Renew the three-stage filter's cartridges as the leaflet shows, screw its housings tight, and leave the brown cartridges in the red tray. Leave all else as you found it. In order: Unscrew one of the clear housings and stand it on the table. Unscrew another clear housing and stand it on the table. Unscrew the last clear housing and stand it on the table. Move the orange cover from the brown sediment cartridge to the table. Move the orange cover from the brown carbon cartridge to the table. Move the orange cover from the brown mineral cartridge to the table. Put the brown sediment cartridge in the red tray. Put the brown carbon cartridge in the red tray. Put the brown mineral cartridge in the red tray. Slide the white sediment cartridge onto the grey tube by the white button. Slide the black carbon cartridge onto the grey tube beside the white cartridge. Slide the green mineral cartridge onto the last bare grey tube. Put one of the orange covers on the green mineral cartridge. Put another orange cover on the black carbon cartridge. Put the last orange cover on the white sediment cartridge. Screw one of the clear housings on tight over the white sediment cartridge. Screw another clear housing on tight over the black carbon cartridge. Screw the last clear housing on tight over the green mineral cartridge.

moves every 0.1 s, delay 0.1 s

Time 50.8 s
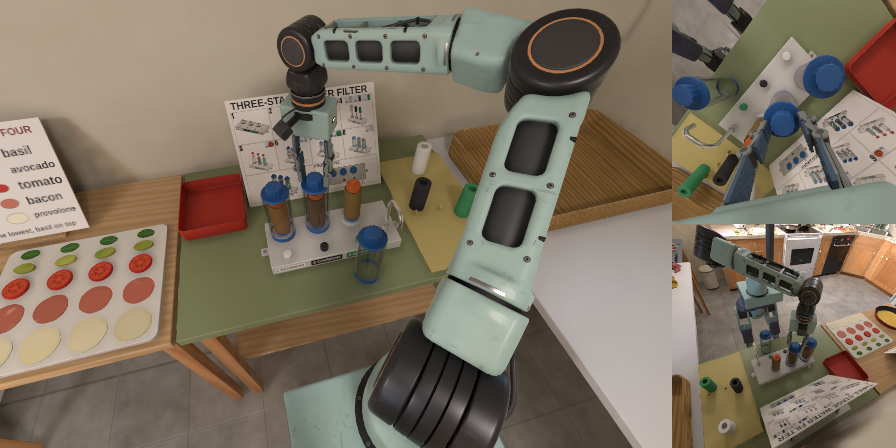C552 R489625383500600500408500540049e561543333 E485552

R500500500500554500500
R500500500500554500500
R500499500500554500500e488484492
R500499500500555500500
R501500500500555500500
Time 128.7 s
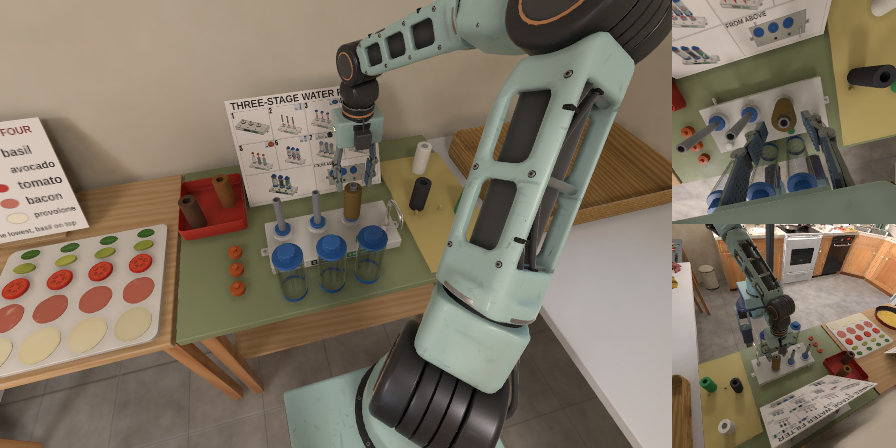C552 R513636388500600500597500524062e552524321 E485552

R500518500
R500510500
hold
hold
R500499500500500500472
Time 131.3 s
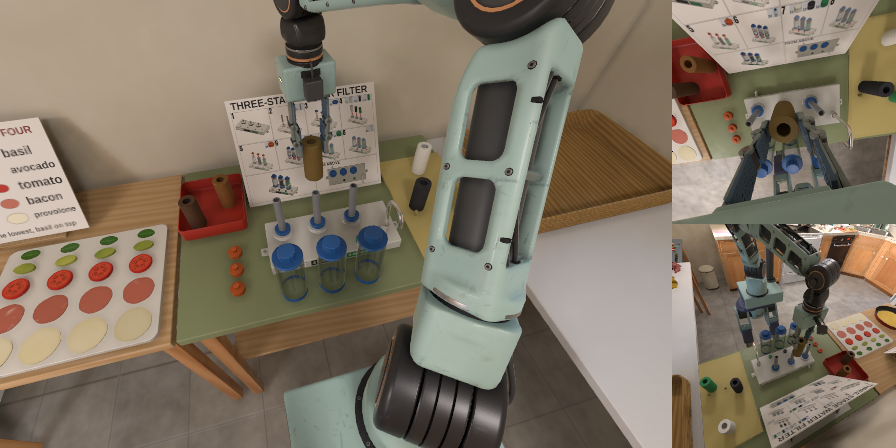C552 R485609390500600500594500535044e538522323 E485552

R452522503500495501500
R453523504500495501500
R453523504501494501500
R453524503501494501500
R453524503501494500500e467527516
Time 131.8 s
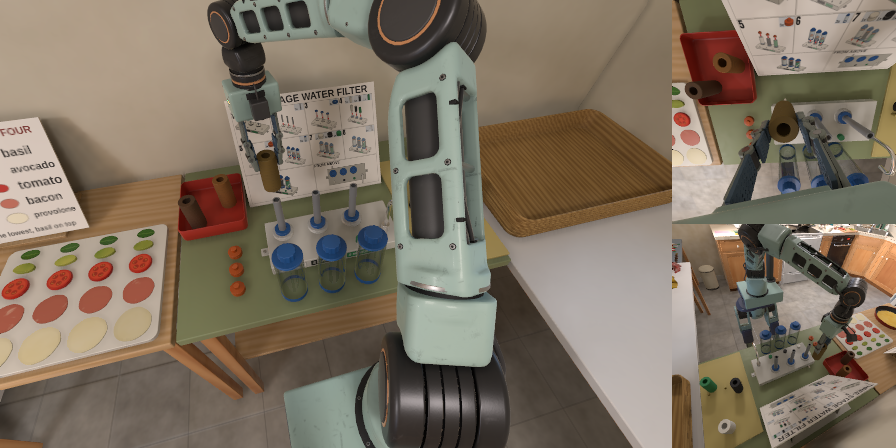C552 R458622392500600499589500545044e522534335 E485552

R452524504501494500500
R452523504501495501500
R454524503501495501500
R461531503501494501500
R470537503501494501500
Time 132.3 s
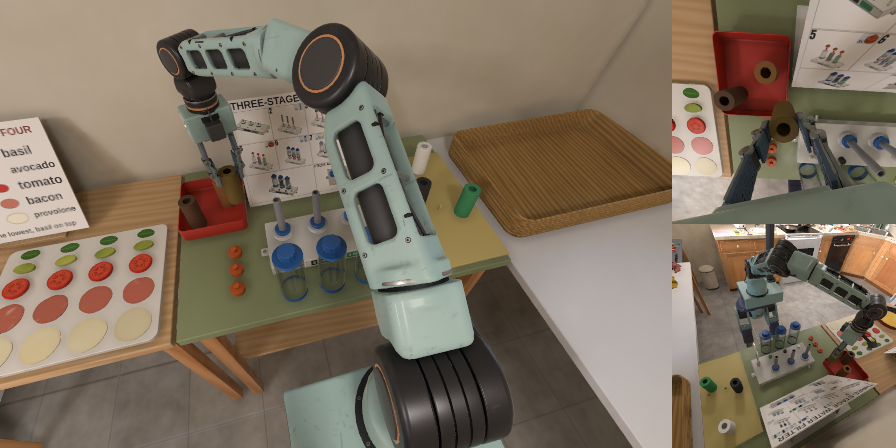C552 R432635394501600500584500554044e501550342 E485552

R484539502501496501500
R495535501501497501500
R500525501e502514506
R501514501e502509505
R501506500
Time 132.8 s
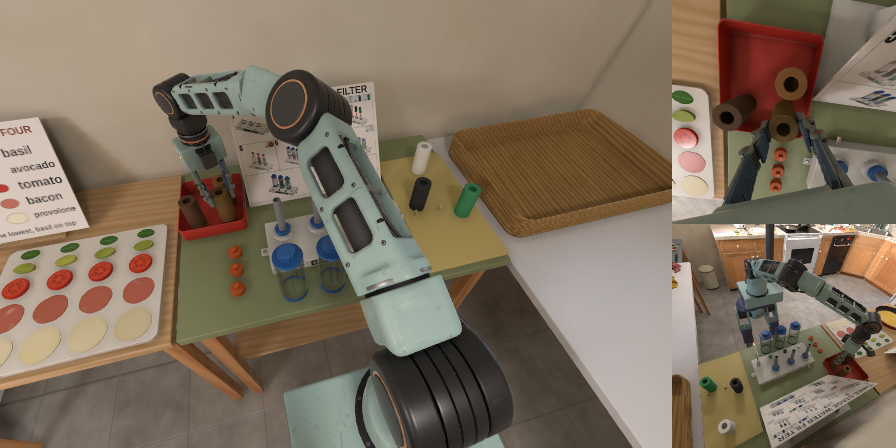C552 R424654395500600501580500561044e493563344 E485552

hold
hold
hold
R500500500499500500514
hold
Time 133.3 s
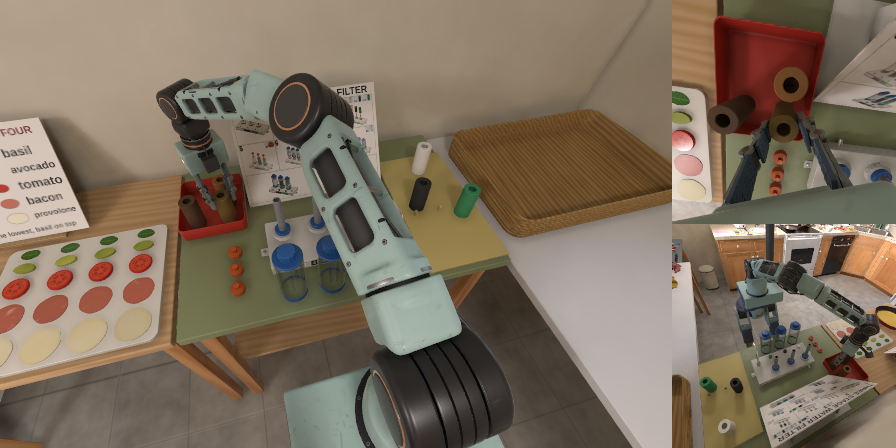C552 R424656395500600501580500561044e493564345 E485552

R500500500500500500500
hold
hold
hold
R500486500
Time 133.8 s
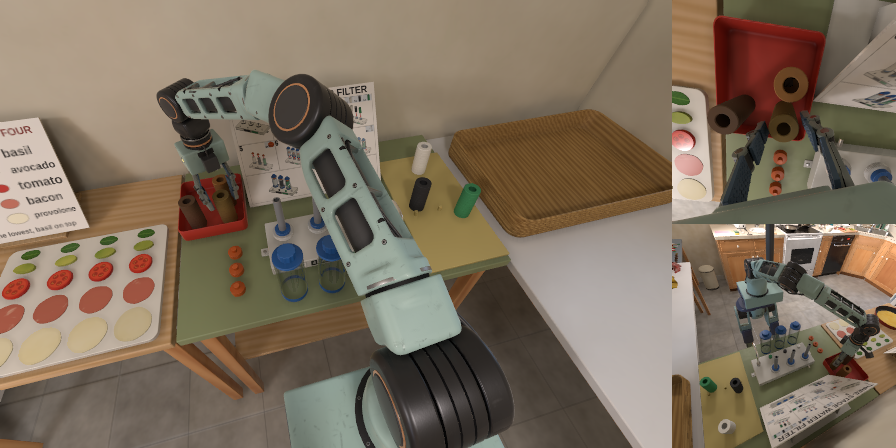C552 R424656395500600500580500560059e493564345 E485552

R502470501
R509460503501503500503
R520461507501505501503
R535473512502507501500
R546488516502508501500e539479501
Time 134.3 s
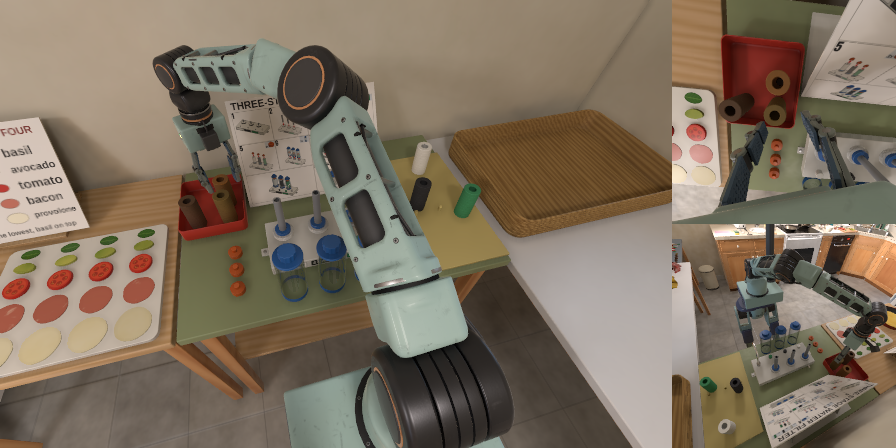C552 R430639397499600502583500556062e498555343 E485552

R550495518501508502500e541484502
R551495519502509502500e539485500
R550495517502509501500
R550495517502508501500
R551496518502508501500
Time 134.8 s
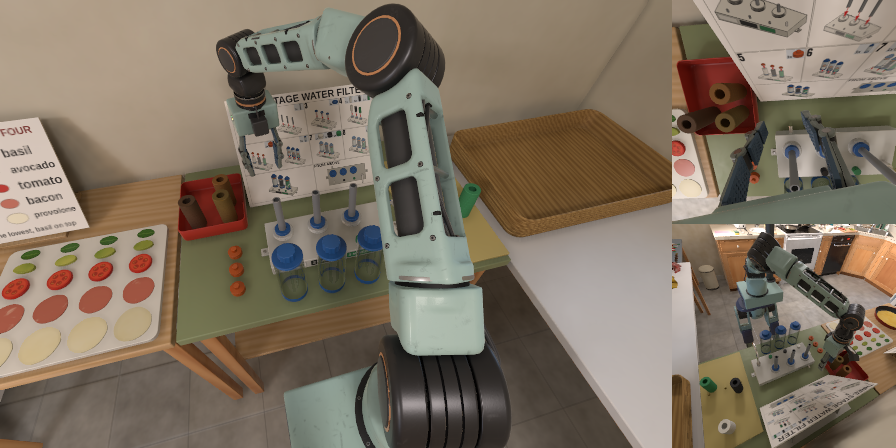C552 R458636407496600507591500542062e519544342 E485552

R551496518502508500500
R551495518502508500500e529494495
R551496518502509500500e529496495
R552496518503509501500
R550496518503508501500
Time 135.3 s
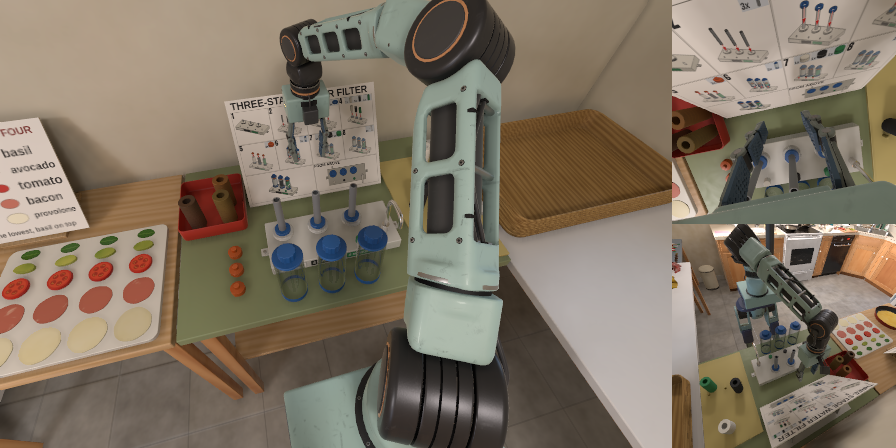C552 R486634417496599512596500527062e535540339 E485552

R551495518502508500500
R550495518502508500500
R551496518503509500500e521502496
R551496518503509500500e521504497
R552496518503508500500e518505498
